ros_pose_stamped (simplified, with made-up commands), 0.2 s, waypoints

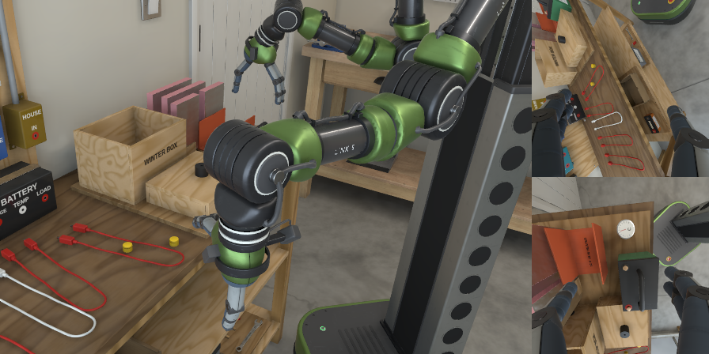R 380 -311 206, 0 0 -100, -76 65 0, 121, tips 0 -70 145, 12 68 147, -12 68 147. L 606 412 191, 10 -64 -76, -12 76 -64, 126, tips 0 75 145, 12 -74 147, -12 -74 147. Base. Camera 705 964 642, -25 -85 -47, -97 24 7
right_pose: {position: {x: 0.3799, y: -0.3111, z: 0.2063}, orientation: {x: 0.421, y: -0.907, z: 0.000, w: 0.002}}
right_gripper: {position: 0.1207}
right_thumb: {thumb_x: 0.0000, thumb_y: -0.0698, thumb_z: 0.1453}
right_index: {index_x: 0.0115, index_y: 0.0679, index_z: 0.1469}
right_middle: {middle_x: -0.0115, middle_y: 0.0679, middle_z: 0.1469}
left_pose: {position: {x: 0.6060, y: 0.4120, z: 0.1914}, orientation: {x: -0.073, y: 0.937, z: -0.342, w: 0.027}}
left_gripper: {position: 0.1261}
left_thumb: {thumb_x: 0.0000, thumb_y: 0.0752, thumb_z: 0.1454}
left_index: {index_x: 0.0115, index_y: -0.0741, index_z: 0.1465}
left_middle: {middle_x: -0.0115, middle_y: -0.0741, middle_z: 0.1465}
base: {forward: 0.0000, left: 0.0000, turn_left: 0.000}

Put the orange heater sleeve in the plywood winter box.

right_pose: {position: {x: 0.3814, y: -0.3124, z: 0.2049}, orientation: {x: 0.421, y: -0.907, z: 0.000, w: 0.003}}
right_gripper: {position: 0.1212}
right_thumb: {thumb_x: 0.0000, thumb_y: -0.0701, thumb_z: 0.1452}
right_index: {index_x: 0.0115, index_y: 0.0683, index_z: 0.1468}
right_middle: {middle_x: -0.0115, middle_y: 0.0683, middle_z: 0.1468}
left_pose: {position: {x: 0.6065, y: 0.4123, z: 0.1911}, orientation: {x: -0.073, y: 0.937, z: -0.341, w: 0.027}}
base: {forward: 0.0002, left: 0.0002, turn_left: 0.000}
